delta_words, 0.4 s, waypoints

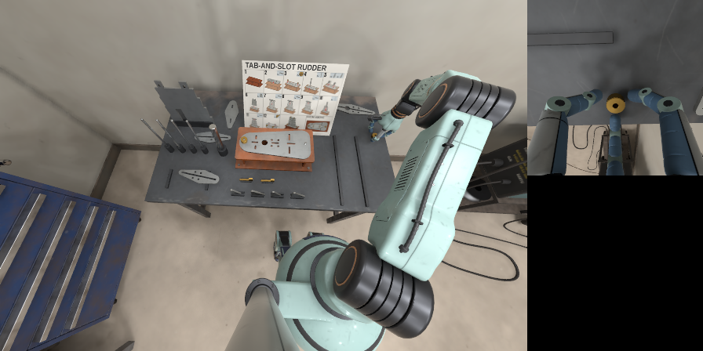R 542 717 496, -1 100 0, 56 0 83, 43, tips 0 -29 147, 25 15 147, -25 15 147. Base. Camera 1500, 0 93 37, 100 0 0

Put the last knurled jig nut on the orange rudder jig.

R down 5 away 1 tipaway 0 close 6t500505500i496497500m505497500 B500500500
